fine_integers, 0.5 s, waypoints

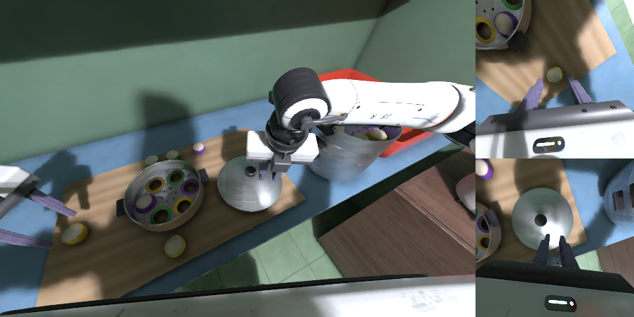R 386 -107 124, 20 -3 -98, -14 -99 0, 24. L 297 427 86, 0 0 -100, -99 16 0, 62. Base. Head -4 50. Camera 147 -5 489, 64 -4 -77, -7 -100 0
38618,-10664,12436,31027,-2106,3187,2434,29717,42655,8574,20301,-23969,38,6162,0,0,0,-700,8731

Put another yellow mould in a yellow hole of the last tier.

38610,-10701,12339,31029,-2101,3185,2434,29658,42656,5593,20156,-24010,-57,6162,3,8,5,-705,8731
